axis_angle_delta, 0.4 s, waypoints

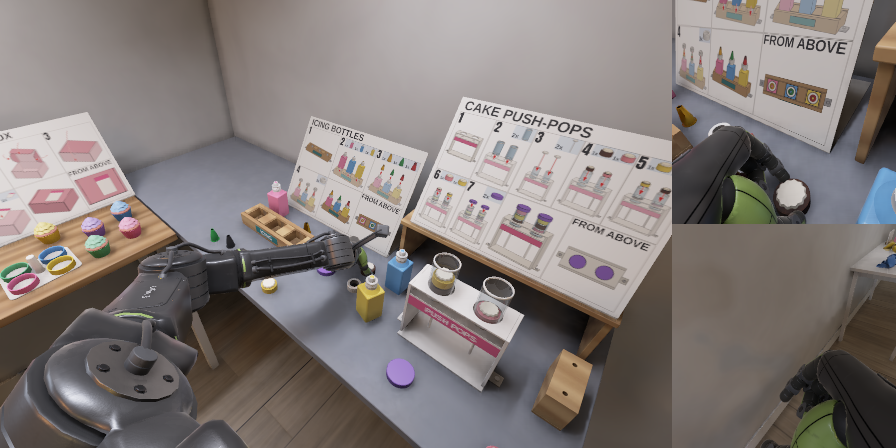R 519 -452 1048, 57 20 -80, 32 -95 0, 26, tips 15 18 124, 15 75 126, 6 43 74, -10 40 66, -21 39 59. L 592 403 803, 38 -27 -88, -59 -81 -1, 18, tips 15 -23 124, 15 -69 126, 7 -44 68, -10 -40 60, -21 -40 55. Base. Head 42 38. Camera 87 57 1413, 59 53 -61, 67 -74 0

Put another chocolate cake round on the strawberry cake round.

right position: 0.0 0.0 0.0; thumb: 0.0 -0.1 0.0; index: 0.0 0.0 0.0; middle: -0.1 0.0 0.0; little: 0.0 0.0 0.0
left position: 0.0 0.0 5.0; gripper: 0.4; thumb: 0.1 -0.5 -0.1; index: 0.1 0.5 -0.1; middle: 0.0 -0.1 -0.1; ring: 0.0 -0.1 -0.1; little: 0.0 -0.1 -0.1
base: 0.0 0.0 0.0
head: -0.1 0.0
